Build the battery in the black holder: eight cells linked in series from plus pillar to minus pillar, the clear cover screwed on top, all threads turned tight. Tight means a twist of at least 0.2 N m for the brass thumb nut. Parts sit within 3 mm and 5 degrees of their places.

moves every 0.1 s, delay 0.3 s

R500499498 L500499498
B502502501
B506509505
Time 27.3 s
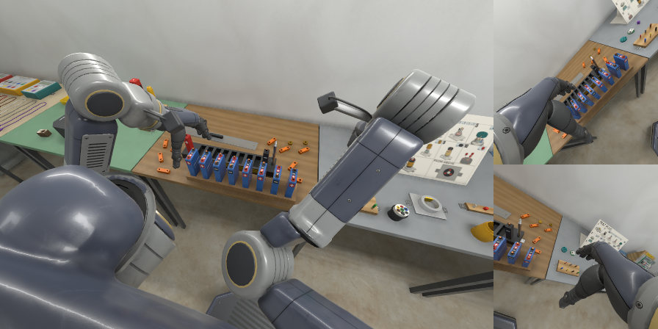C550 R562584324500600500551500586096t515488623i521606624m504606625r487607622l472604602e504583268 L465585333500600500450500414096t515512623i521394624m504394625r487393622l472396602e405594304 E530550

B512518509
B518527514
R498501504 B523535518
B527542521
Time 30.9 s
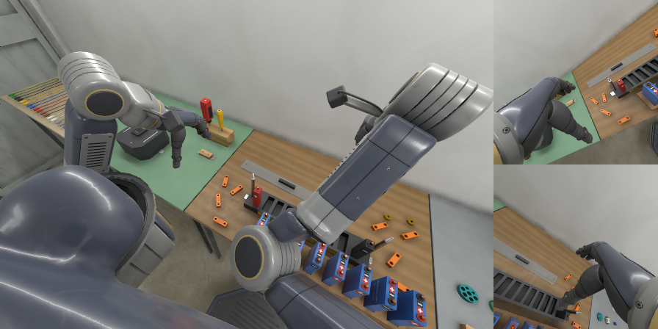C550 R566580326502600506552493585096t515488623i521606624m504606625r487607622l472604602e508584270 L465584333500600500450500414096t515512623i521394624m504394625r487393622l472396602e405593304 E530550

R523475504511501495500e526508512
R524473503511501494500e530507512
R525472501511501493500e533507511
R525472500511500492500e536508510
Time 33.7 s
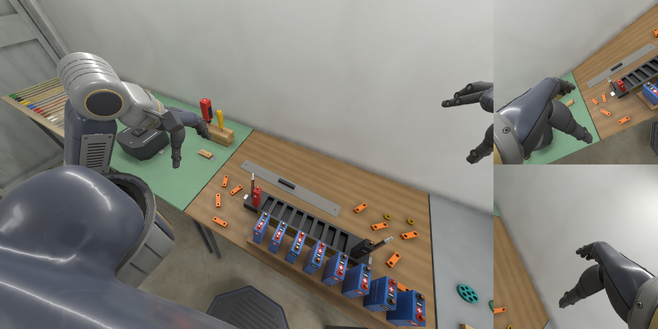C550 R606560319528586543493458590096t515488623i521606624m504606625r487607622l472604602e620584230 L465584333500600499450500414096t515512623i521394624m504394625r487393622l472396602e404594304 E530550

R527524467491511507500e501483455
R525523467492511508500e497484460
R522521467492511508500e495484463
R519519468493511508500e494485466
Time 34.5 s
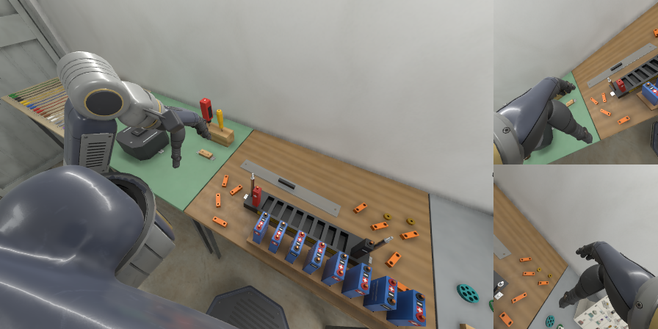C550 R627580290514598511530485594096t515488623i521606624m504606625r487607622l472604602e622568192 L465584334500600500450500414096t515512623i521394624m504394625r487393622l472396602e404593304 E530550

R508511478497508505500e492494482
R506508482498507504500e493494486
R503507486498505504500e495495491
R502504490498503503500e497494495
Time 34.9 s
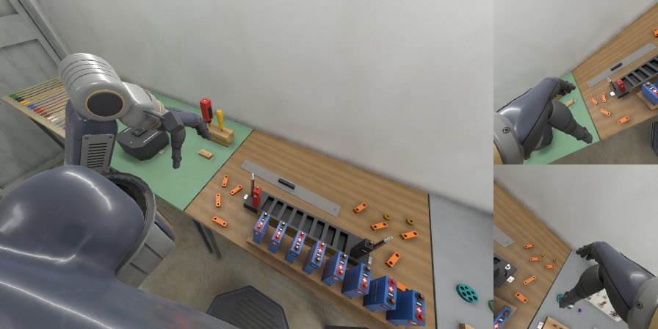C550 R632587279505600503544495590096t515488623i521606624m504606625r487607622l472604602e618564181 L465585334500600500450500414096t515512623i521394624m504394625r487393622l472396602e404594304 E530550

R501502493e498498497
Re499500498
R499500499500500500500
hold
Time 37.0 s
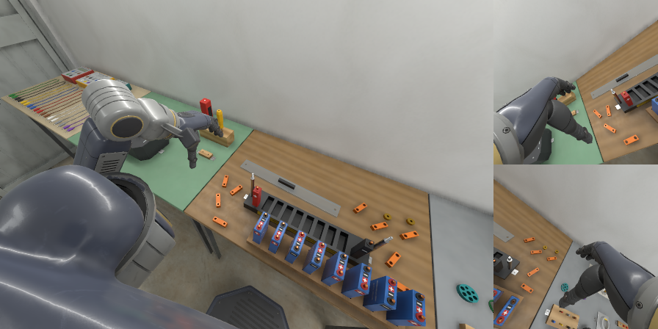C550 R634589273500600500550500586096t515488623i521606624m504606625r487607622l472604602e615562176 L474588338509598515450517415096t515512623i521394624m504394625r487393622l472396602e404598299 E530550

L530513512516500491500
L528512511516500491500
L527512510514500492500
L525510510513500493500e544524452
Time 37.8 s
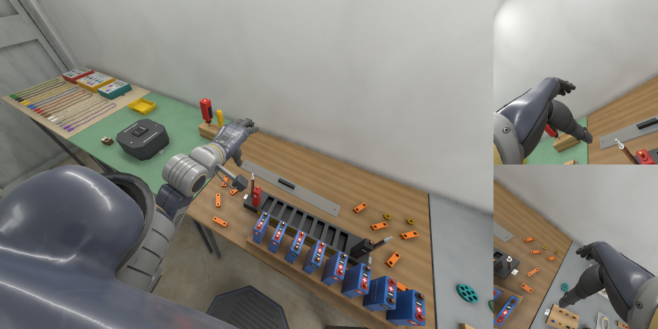C550 R634590273500600500550500586096t515488623i521606624m504606625r487607622l472604602e615562176 L501599351532577555461564433096t515512623i521394624m504394625r487393622l472396602e433631269 E530550

L536506514497500501500
L526503508493500504500e594501491
L518500505491500505500e582492498
L514497505491500505500e567486508
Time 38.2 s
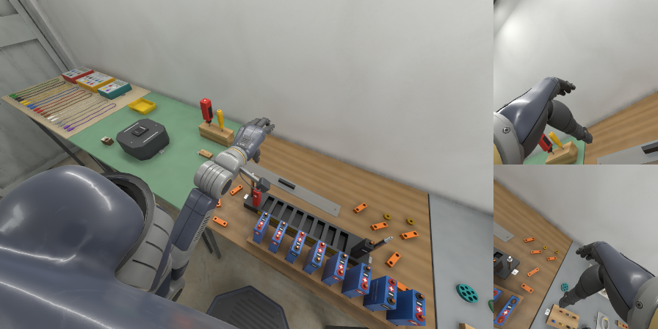C550 R634589273500600500550500586096t515488623i521606624m504606625r487607622l472604602e616562176 L515602358535572560464570438096t515512623i521394624m504394625r487393622l472396602e447634264 E530550

L514496506488500506500
L516496507485500508500
L517495507484501509500
L517495506484501509500
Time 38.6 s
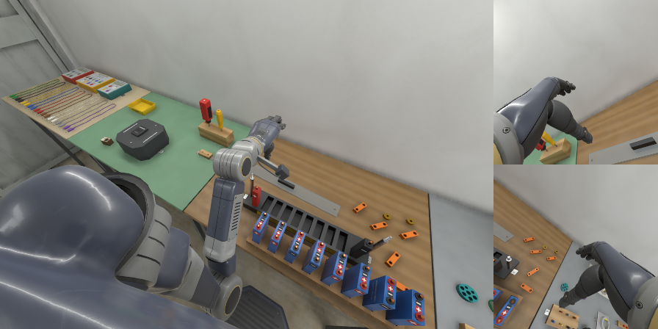C550 R633590273500600500550500586096t515488623i521606624m504606625r487607622l472604602e615562176 L523603360529582550459558429096t515512623i521394624m504394625r487393622l472396602e482632263 E530550

L514494506485500509500
L513494505485499509500
L512495505484500509500
L512496505485500508500
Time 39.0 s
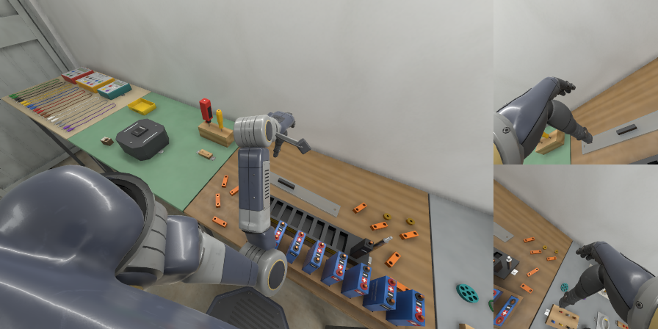C550 R633590273500600500550500586096t515488623i521606624m504606625r487607622l472604602e615562175 L530602362517594528452533419096t515512623i521394624m504394625r487393622l472396602e507618273 E530550

L510496505488500507500
L507497503491500505500
L503498501
L500499499499500501500
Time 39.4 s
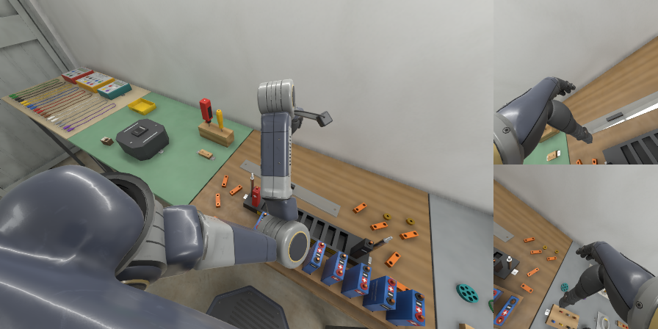C550 R633590273500600500550500586096t515488623i521606624m504606625r487607622l472604602e615562175 L536600364504600506450507414096t515512623i521394624m504394625r487393622l472396602e518604283 E530550

L498499499500500500500
hold
hold
L499499501
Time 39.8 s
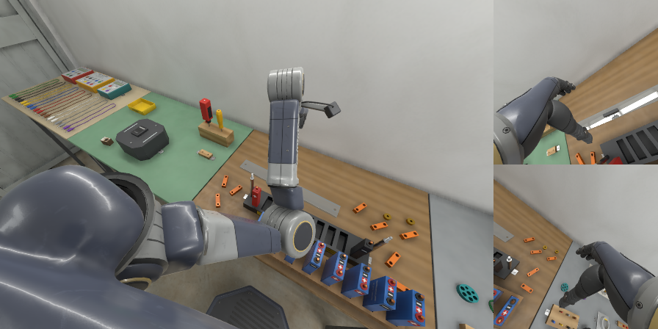C550 R633590273500600500550500586096t515488623i521606624m504606625r487607622l472604602e615562175 L537599364499600500450500414096t515512623i521394624m504394625r487393622l472396602e520600287 E530550

L499496502501499499500
L499491503503499499500
L499486504504499498500e498500505
L499482505505498497500e496501509
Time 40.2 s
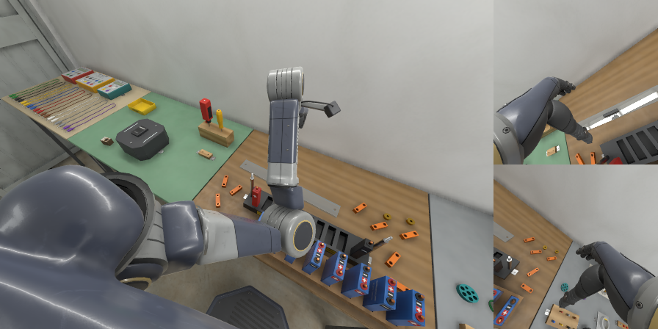C550 R633590273500600500550500586096t515488623i521606624m504606625r487607622l472604602e615562175 L537599365500600500450500414096t515512623i521394624m504394625r487393622l472396602e520599287 E530550

L500479506507497496500e496501510
L501475507508497496500e495501512
L501471507509498495500e493500515
L501468506510498495500e492500516
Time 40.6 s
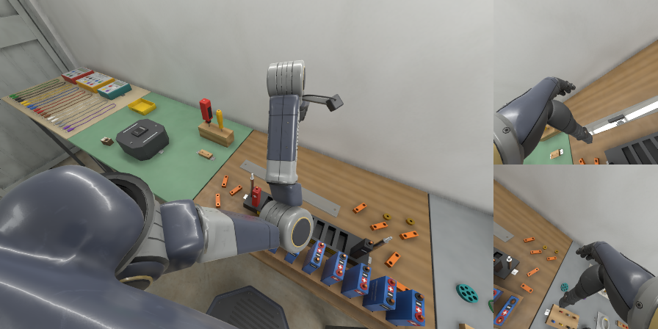C550 R633590273500600500550500586096t515488623i521606624m504606625r487607622l472604602e615562175 L538593367503600507452508413096t515512623i521394624m504394625r487393622l472396602e520599289 E530550

L502466504510498495500e491501517
L504465502511498495500e489500519
L505465500511499494500e488501520
L506466497512500495500e486501521
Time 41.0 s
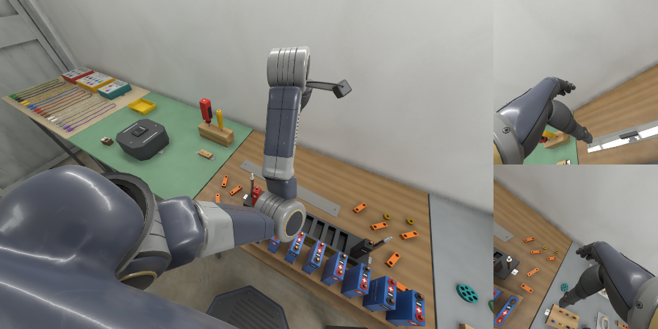C550 R633590273500600500550500586096t515488623i521606624m504606625r487607622l472604602e615562175 L539580370509597521456523413096t515512623i521394624m504394625r487393622l472396602e517599295 E530550

L508468494512500495500e484501522
L510471491511501496500e482500522
L511476489511502497500e481499522
L513481486510503497500e480500521
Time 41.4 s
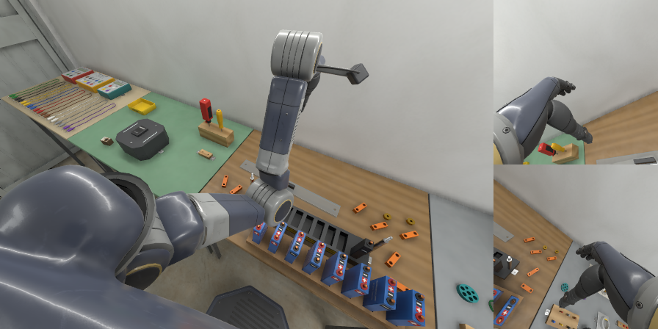C550 R633590273500600500550500586096t515488623i521606624m504606625r487607622l472604602e615562175 L543564371516591538460541418096t515512623i521394624m504394625r487393622l472396602e512599304 E530550

L515488484509505498500e478500521
L515494483508505500500e476498521
L514501483506505501500e475496521
L513503483506505502500e475493522
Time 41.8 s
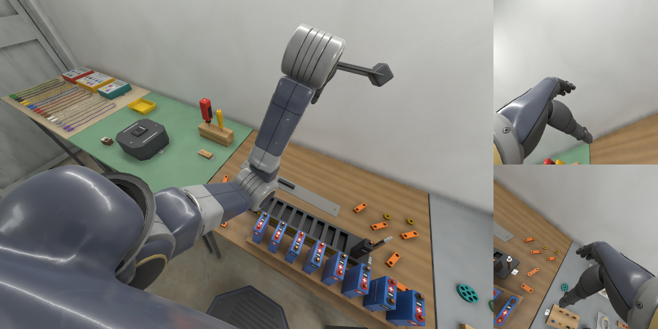C550 R633590273500600500550500586096t515488623i521606624m504606625r487607622l472604602e615562175 L549555366521583551459555427096t515512623i521394624m504394625r487393622l472396602e504599314 E530550

L511503485506505502500e474486524
L507500488505504502500e471478527
L501498490503504502500e467469530
L496500488500505501500e461461530
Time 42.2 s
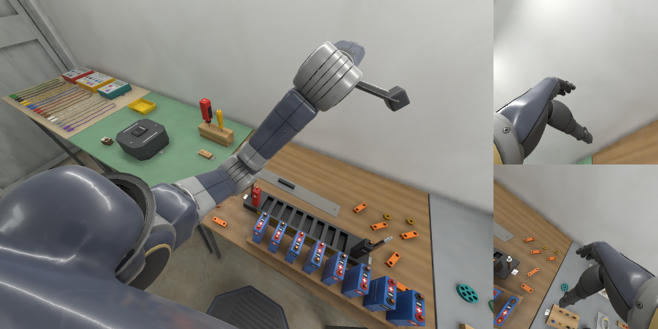C550 R633590273500600500550500586096t515488623i521606624m504606625r487607622l472604602e615562175 L556555359523578558453561437096t515512623i521394624m504394625r487393622l472396602e493597323 E530550

L491506485496506501500e457459526
L488515481492507502500e457461519
L486524479489506503500e458465513
L483530479486505504500e462469507
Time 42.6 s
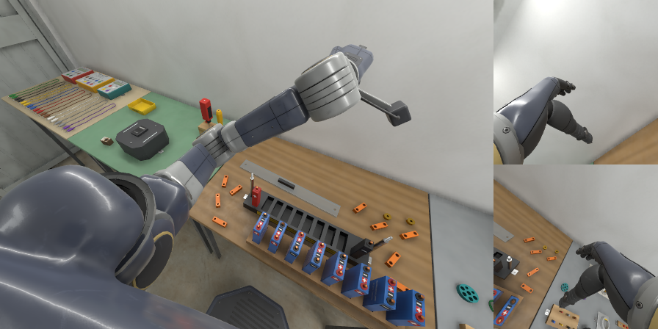C550 R633590273500600500550500586096t515488623i521606624m504606625r487607622l472604602e615562175 L557555354525577559447562442096t515512623i521394624m504394625r487393622l472396602e479585335 E530550

L480533479485503505500e466472503
L476535480484500506500e467474501
L472536482484498507500e470475499
L470535484484496507500e471477496
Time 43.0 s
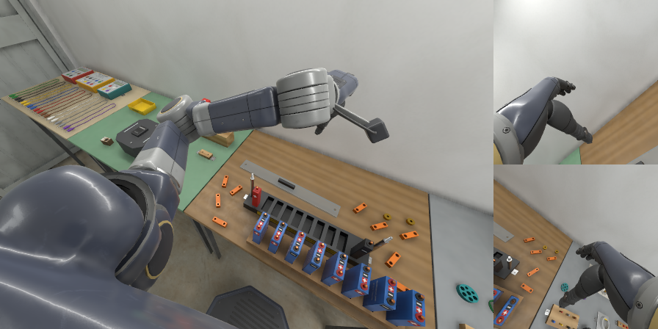C550 R633590273500600500550500586096t515488623i521606624m504606625r487607622l472604602e615562175 L551567345525587543440549437096t515512623i521394624m504394625r487393622l472396602e461569342 E530550

L470532485485494507500e476478495
L471529487486494507500e479481494
L472525488487494507500e481485494
L474521489489493506500e484488495
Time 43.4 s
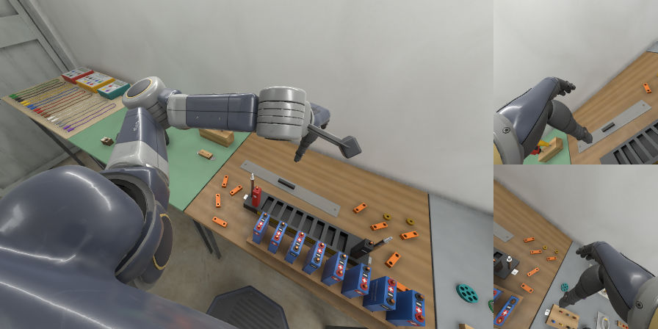C550 R633590273500600500550500586096t515488623i521606624m504606625r487607622l472604602e615562175 L538583337514596523439526425096t515512623i521394624m504394625r487393622l472396602e447558341 E530550

L478517491492494505500e489488495
L483512493494495504500e492490496
L488508494495496503500e494494498
L493504496e496497499
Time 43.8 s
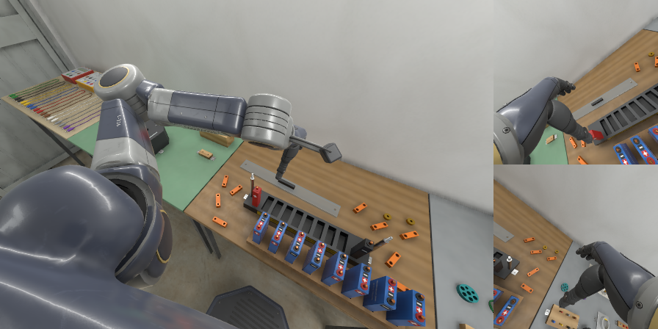C550 R633590273500600500550500586096t515488623i521606624m504606625r487607622l472604602e615562175 L527594331504600506446507416096t515512623i521394624m504394625r487393622l472396602e439551338 E530550

L497501499
hold
hold
hold
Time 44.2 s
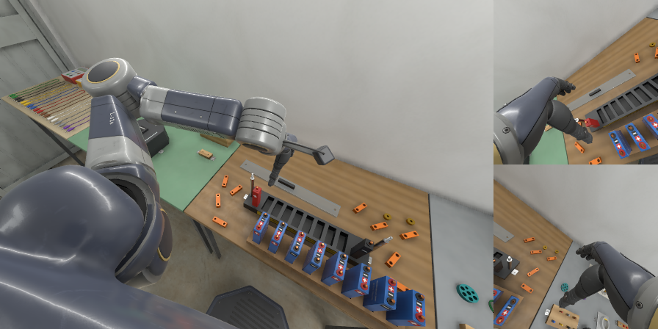C550 R633589273500600500550500586096t515488623i521606624m504606625r487607622l472604602e615562175 L522597329500600500450500414096t515512623i521394624m504394625r487393622l472396602e436548337 E530550

hold
hold
L498499498
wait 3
R499501499 L498502500
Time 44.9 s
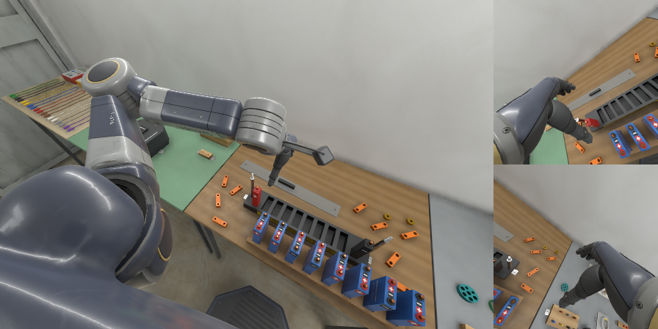C550 R633590273500600500550500586096t515488623i521606624m504606625r487607622l472604602e615562175 L522597329500600500449500414096t515512623i521394624m504394625r487393622l472396602e436548337 E530550

R499508499e500507501 L498508500e499509500
R499516500e500515501 L499516499e500516500
R499522500e501522501 L499522499e501522500
R499525500e500525501 L499526499e501525501
R498521499e500521500 L499521499e500521501
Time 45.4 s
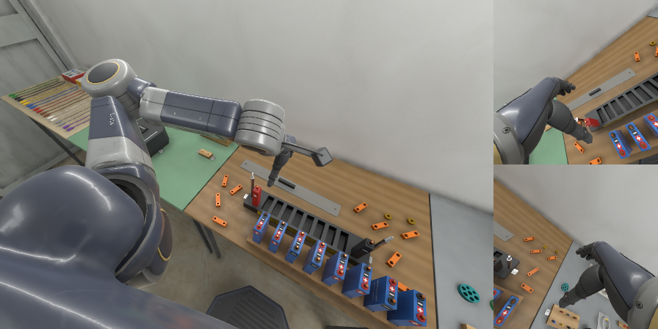C550 R634590273500600500550500586096t515488623i521606624m504606625r487607622l472604602e615561175 L522598329500600500449500414096t515512623i521394624m504394625r487393622l472396602e436547337 E530550

R498517499e500518500 L499517499e500518500
R499517499e501519501 L499518500e500519500
R499517499e501519501 L499518500e500520500
R499512500e501515502 L499512500e500516499
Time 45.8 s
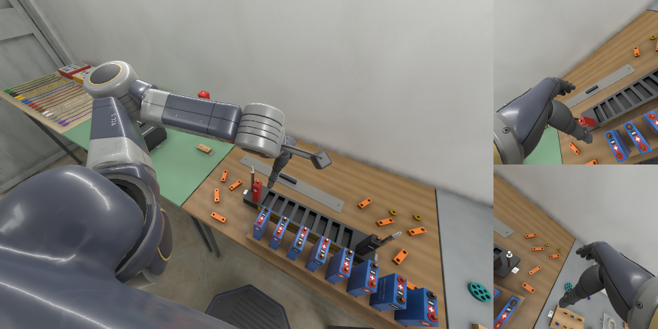C550 R633592273500600500550500586096t515488623i521606624m504606625r487607622l472604602e615562175 L522599329500600500449500414096t515512623i521394624m504394625r487393622l472396602e436548337 E530550

hold
hold
hold
hold
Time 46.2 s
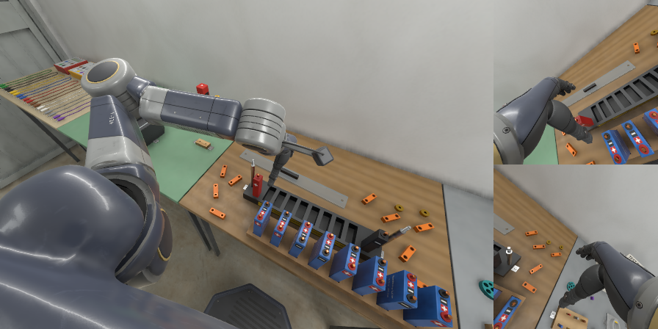C550 R633589273500600500550500586096t515488623i521606624m504606625r487607622l472604602e615561175 L522597329500600500449500414096t515512623i521394624m504394625r487393622l472396602e436547337 E530550

R499500499 L499501499
E496501
L499500499 E476504
E445508
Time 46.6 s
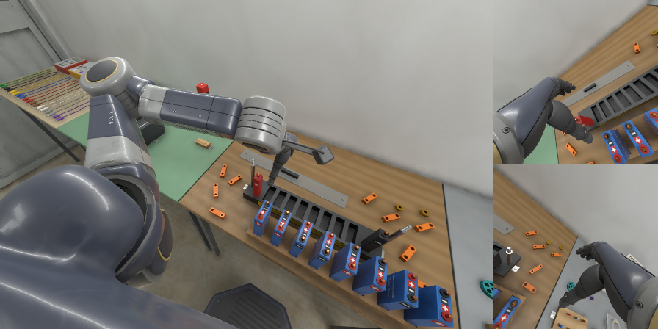C550 R633589273500600500550500586096t515488623i521606624m504606625r487607622l472604602e615561175 L522597329500600500449500414096t515512623i521394624m504394625r487393622l472396602e436547337 E530550

E416513
E401515
E408514
E434510
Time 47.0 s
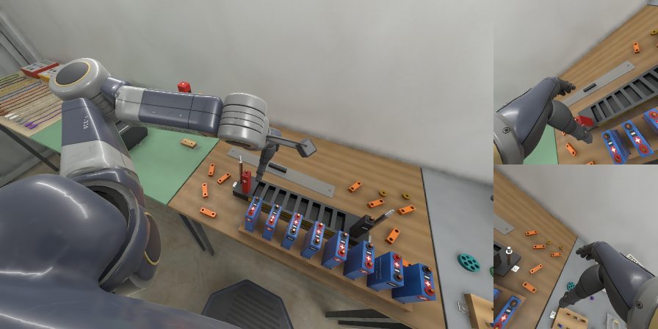C552 R627589290500600500538500592096t515488623i521606624m504606625r487607622l472604602e621561191 L509596332500600500461500408096t515512623i521394624m504394625r487393622l472396602e422547328 E523551

hold
hold
hold
hold
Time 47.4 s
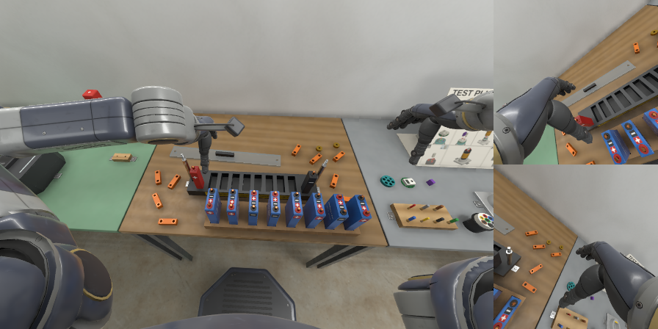C555 R597588333500600500503500600096t515488623i521606624m504606625r487607622l472604602e627560238 L472595329500600500497500400096t515512623i521394624m504394625r487393622l472396602e392546294 E502554

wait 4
Li501500500r500513502l500503502
Li502500500m501500500r500540494l502524507
Li502500500m502500500r502561468l506556494
Lr503551450l507561465
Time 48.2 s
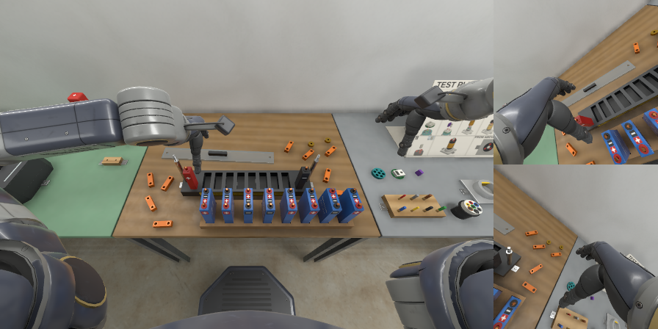C555 R594588336500600500500500600096t515488623i521606624m504606625r487607622l472604602e627560242 L469595328500600500500500400096t515512623i521394624m504394625r487393622l472396602e391546291 E500554

Lr502524452l504538454
Lr501505474l501510464
Ll500499488
Lt500499501i501503501m500502500r500500498l501499495
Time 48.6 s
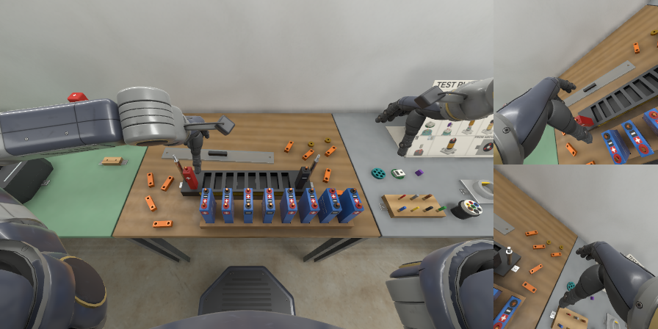C555 R594588336500600500500500600096t515488623i521606624m504606625r487607622l472604602e627560242 L469595328500600500500500400096t515512623i523394624m506394625r489455593l477452596e391546291 E500554

R507497499 L504504493t500490501i501508501m500510500r500500499
R519493499 L510511484t500490501m500511500
R531489499 L517518475i500506500m500505500
R539487499e499498493 L522523468t500497501i500501500m500501500
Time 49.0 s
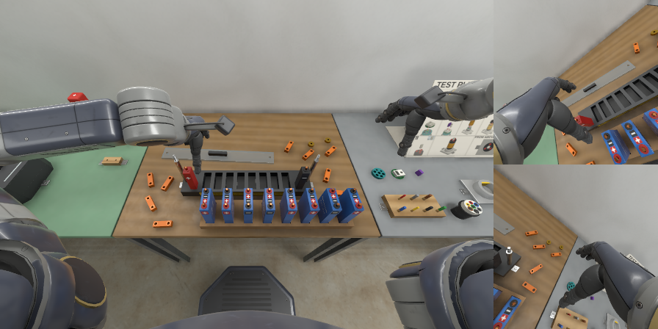C555 R594588336500600500500500600096t515488623i521606624m504606625r487607622l472604602e627560242 L469595328500600500500500400096t515512623i523395624m506394625r490460567l478461562e391546291 E500554

R542485499e500496493 L525525466499500500500t500499500i500502500m500501500
R542485499 L524526466
R536487499 L518525473e535510525
R527489499 L510521484e525508515
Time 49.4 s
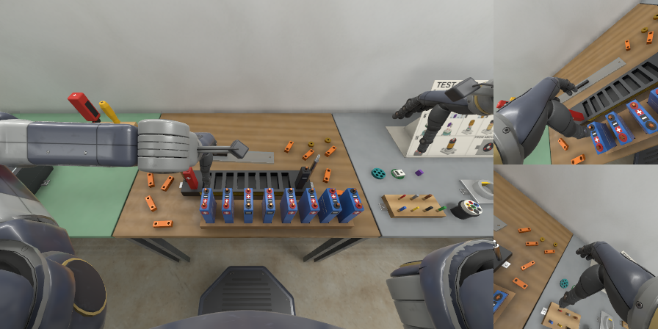C555 R604584336500600500500500600096t515488623i521606624m504606625r487607622l472604602e627560240 L475601320500600500500500400084t515502624i524403625m506403625r490460566l479461560e398547299 E500554

R515494499 L504514492e513507507
R504497499 L500506496e504504502
hold
hold
